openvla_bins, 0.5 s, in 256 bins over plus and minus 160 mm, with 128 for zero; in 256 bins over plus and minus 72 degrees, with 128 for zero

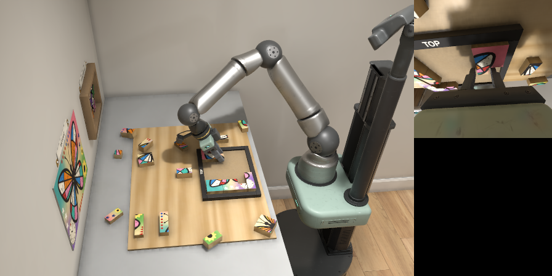R 48 64 1552, 49 64 59, -10 -63 77, 34. Base. Camera 1066, 1 -78 -63

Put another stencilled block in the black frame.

93 90 115 128 126 139 93 128 128 128
